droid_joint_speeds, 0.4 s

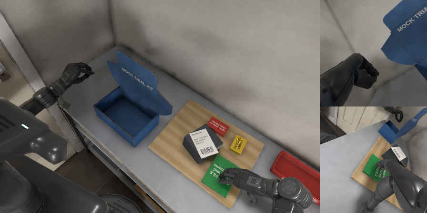R joints 14 64 5 85 101 -97 -81, 377 -463 34, 1 2 -100, 17 99 2, 96, tips 15 -20 119, 21 114 119, 4 114 121, -12 115 117, -28 112 97. L joints 6 49 -6 112 -7 -7 57, 555 307 136, 84 -22 -50, -48 13 -87, 0, tips 12 -42 121, 22 -47 125, 4 -50 125, -12 -51 122, -28 -53 109. Torso joints 237. Base. Camera 56 -260 856, 54 22 -81, 43 -90 4

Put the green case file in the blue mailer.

[0.29, -0.10, -0.22, 0.12, -0.08, 0.02, 0.25, 0.00, 0.000, 0.000, 0.000, 0.000, 0.000, 0.000, 0.000, 0.002, 0.000, 0.000, 0.000, 0.000, 0.000, 0.000, 0.000, 0.00, 0.00, 0.00, 0.00, 0.00, 0.00, 0.00, 1.00, 0.000, 0.000, 0.000, 0.000, 0.000, 0.000, 0.000, 0.000, 0.000, 0.000, 0.000, 0.000, 0.000, 0.000, 0.000, 0.000, 0.000, 0.000, 0.000]
